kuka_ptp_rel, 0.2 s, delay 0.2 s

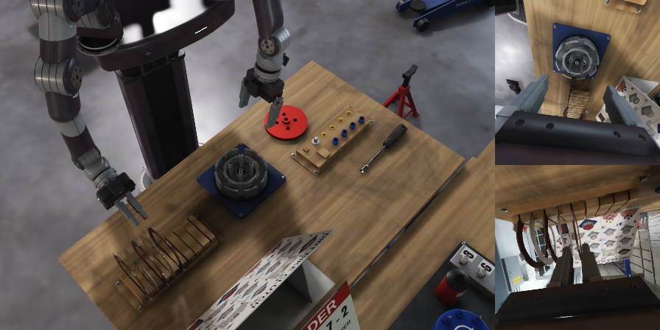R joints 44 49 80 50 -55 -67 1, 451 -331 974, 91 17 -38, -18 98 1, 18. L joints -9 19 40 94 37 25 -103, 425 73 1110, 5 -27 -96, 98 19 0, 94. Torso joints 930. Base. Camera 1175 -439 2173, -48 30 -82, 56 83 -2

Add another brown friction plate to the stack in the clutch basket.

R: PTP_REL {A1 -2.02, A2 2.39, A3 -1.19, A4 -1.98, A5 2.30, A6 0.00, A7 0.48}
R: GRIP(14.9)
L: PTP_REL {A1 0.03, A2 0.09, A3 -0.04, A4 -0.08, A5 -0.04, A6 0.05, A7 0.02}
